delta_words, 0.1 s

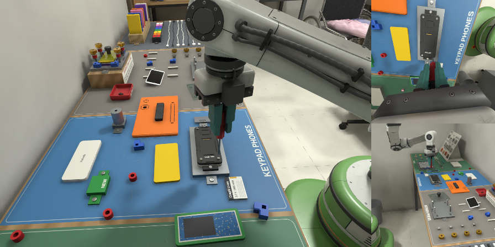R 60 285 361, 0 100 0, 95 0 31, 15. Base. Camera 1208, -3 61 79, 100 4 0

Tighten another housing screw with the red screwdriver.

R down 3 ccw 1 close 15 B500500500
